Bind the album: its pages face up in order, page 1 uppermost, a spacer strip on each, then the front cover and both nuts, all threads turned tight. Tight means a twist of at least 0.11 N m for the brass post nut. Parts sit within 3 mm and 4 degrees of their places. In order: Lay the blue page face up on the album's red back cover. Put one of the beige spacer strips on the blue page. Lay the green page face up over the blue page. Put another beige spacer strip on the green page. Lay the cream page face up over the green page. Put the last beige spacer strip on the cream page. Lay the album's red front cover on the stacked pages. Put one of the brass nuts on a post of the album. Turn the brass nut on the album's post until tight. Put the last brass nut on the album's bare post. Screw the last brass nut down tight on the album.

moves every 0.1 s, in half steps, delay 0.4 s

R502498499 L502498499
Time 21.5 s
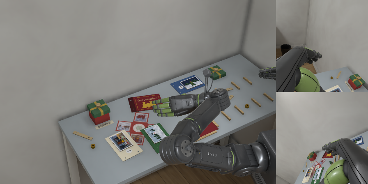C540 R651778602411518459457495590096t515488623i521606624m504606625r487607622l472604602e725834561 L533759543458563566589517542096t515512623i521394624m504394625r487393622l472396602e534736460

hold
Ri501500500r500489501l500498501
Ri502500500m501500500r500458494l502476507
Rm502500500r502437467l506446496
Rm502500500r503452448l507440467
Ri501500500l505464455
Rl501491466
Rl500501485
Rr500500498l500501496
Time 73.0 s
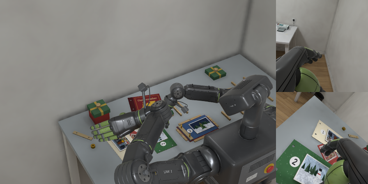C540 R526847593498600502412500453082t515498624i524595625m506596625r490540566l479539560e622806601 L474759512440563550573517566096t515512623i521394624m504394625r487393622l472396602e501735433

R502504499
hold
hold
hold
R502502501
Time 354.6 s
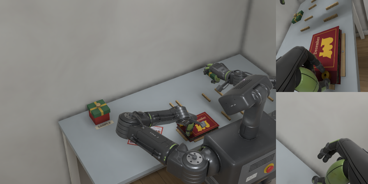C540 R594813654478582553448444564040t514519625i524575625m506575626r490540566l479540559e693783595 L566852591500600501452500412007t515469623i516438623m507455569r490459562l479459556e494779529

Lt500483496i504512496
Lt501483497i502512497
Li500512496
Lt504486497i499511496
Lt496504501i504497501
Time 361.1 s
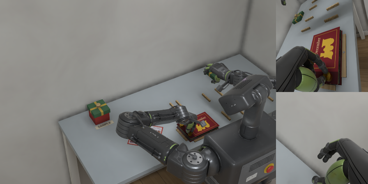C540 R594813654478582553448444564040t514519625i524575625m506575626r490540566l479540559e693783595 L566851592500600501452501412000t507458622i523445623m507455569r490459562l479459556e494778529

Lt500509501i501492501
Lt507508500i493492500
Lt513507500i488493500
Lt513505500i488496500
Lt508499499i493502499
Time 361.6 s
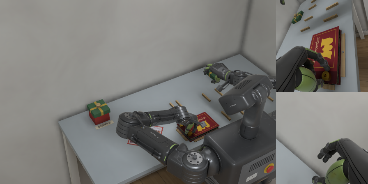C540 R594813654478582553448444564040t514519625i524575625m506575626r490540566l479540559e693783595 L566852591500600501452500412001t501464623i530440624m507455569r490459562l479459556e494779529

Lt504491498i498509498
Lt502485497i502515497
Lt498485497i502514497
hold
Lt498486496i502512496
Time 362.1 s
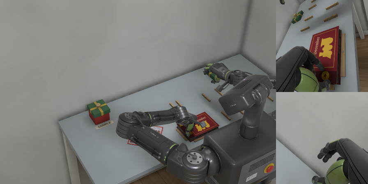C540 R594813654478582553448444564040t514519625i524575625m506575626r490540566l479540559e693783595 L566852591500600500452500412009t516470623i515436623m507455569r490459562l479459556e494779529

Lt499485496i504512496
Lt499484496
Lt499484496i503512496
Lt500484496i502512496
Lt502484496i502512496
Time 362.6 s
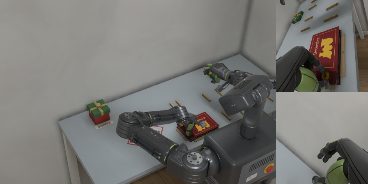C540 R594813654478582553448444564040t514519625i524575625m506575626r490540566l479540559e693783595 L566852591500600501452500412005t512468623i518440624m507455569r490459562l479459556e494779529

Li501510497
Lt496502501i504498501
Lt495505501i505496501
Lt493507501i506494501
Lt496509501i502494500
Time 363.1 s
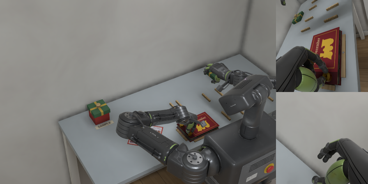C540 R594813654478582553448444564040t514519625i524575625m506575626r490540566l479540559e693783595 L566851591500600501452501412000t507459622i524445623m507455569r490459562l479459556e494778529

Lt504509501i496493500
Lt511508500i489493500
Lt514506500i487495500
Lt511501500i491499500
Lt506494499i497506499
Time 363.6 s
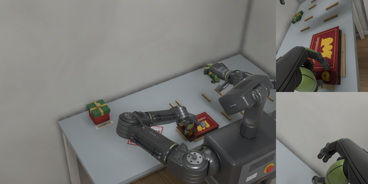C540 R594813654478582553448444564040t514519625i524575625m506575626r490540566l479540559e693783595 L566852591500600500452500413003t501466623i529439624m507455569r490459562l479459556e494779529

Lt502487498i501513498
Lt501485497i502515497
Lt498487497
Lt497487496i502511496
Lt497486496i503511496
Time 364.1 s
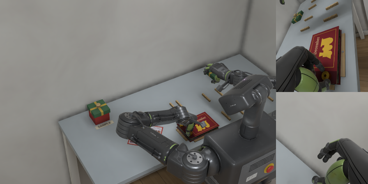C540 R594813654478582553448444564040t514519625i524575625m506575626r490540566l479540559e693783595 L566852591500600500452500412007t517469623i516438623m507455569r490459562l479459556e494779529

Li503512496
Lt498485496i503511496
Lt499486497i503509497
Lt499489498i503509497
Lt500489498i502510497
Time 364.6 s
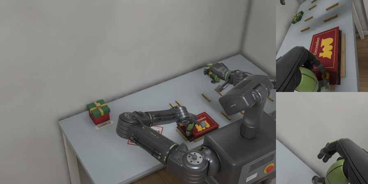C540 R594813654478582553448444564040t514519625i524575625m506575626r490540566l479540559e693783595 L566851591500600501452501412001t512465623i519443623m507455569r490459562l479459556e494778529

Lt501490498i500510497
Lt495504501i504497501
Lt493507501i505494501
Lt495509501i505492501
Lt501510501i499492501
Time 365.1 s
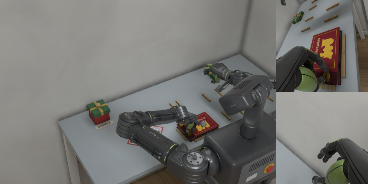C540 R594813654478582553448444564040t514519625i524575625m506575626r490540566l479540559e693783595 L566851591500600501452501412000t506457622i525446623m507455569r490459562l479459556e494778529

Lt509509500i492492500
Lt514507500i487494500
Lt512503500i489498500
Lt507497499i494504499
Lt503490498i499511498
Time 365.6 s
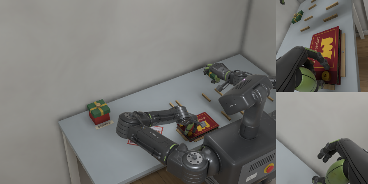C540 R594813654478582553448444564040t514519625i524575625m506575626r490540566l479540559e693783595 L566852591500600500452500412008t505468623i526435624m507455569r490459562l479459556e494779529

Lt501485497i501514497
Lt498486497i502513497
hold
Lt498486496i503512496
Li503511496
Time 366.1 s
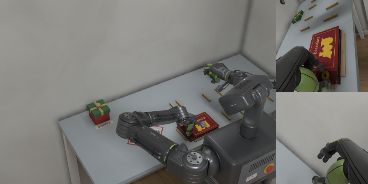C540 R594813654478582553448444564040t514519625i524575625m506575626r490540566l479540559e693783595 L566852591500600501452500412007t516469623i516438624m507455569r490459562l479459556e494779529

Lt499490497i504508497
Lt499490497
Lt499489498i503509497
Lt500489498
Li501509497
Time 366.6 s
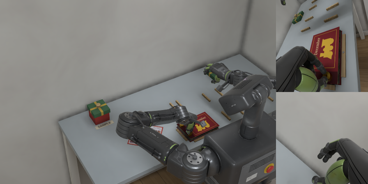C540 R594813654478582553448444564040t514519625i524575625m506575626r490540566l479540559e693783595 L566851591500600501452501412000t512462622i519443623m507455569r490459562l479459556e494778529

Lt496504501i504497501
Lt494507502i505495502
Lt494509502i506493502
L499504496t499508501i502493501
Lt506508500i495493500
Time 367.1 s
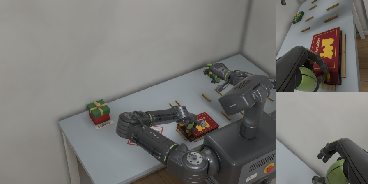C540 R594813654478582553448444564040t514519625i524575625m506575626r490540566l479540559e693783595 L566851591500600501452501412000t506456621i525446622m507455569r490459562l479459556e494778529

Lt512508500i488493500
Lt514505500i487495500
Lt509500499i491500499
Lt504492498i497508498
Lt501486497i501514497
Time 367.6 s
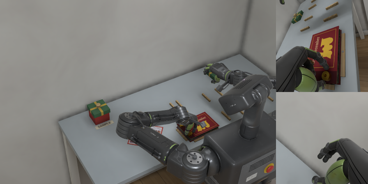C540 R594813654478582553448444564040t514519625i524575625m506575626r490540566l479540559e693783595 L566852591500600500452500412010t508470623i524435624m507455569r490459562l479459556e494779529

Lt501484496i502514497
Lt498486496
Lt498486496i503511496
Lt498486496i503511496
Li503508497
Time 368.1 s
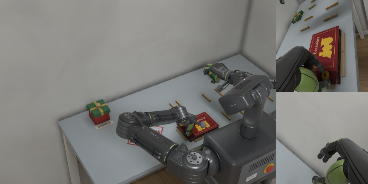C540 R594813654478582553448444564040t514519625i524575625m506575626r490540566l479540559e693783595 L566852591500600501452500412007t516469623i516439623m507455569r490459562l479459556e494779529

Lt500490498i504508498
Lt500489498
Li503509498
Lt502490499
Li499508497
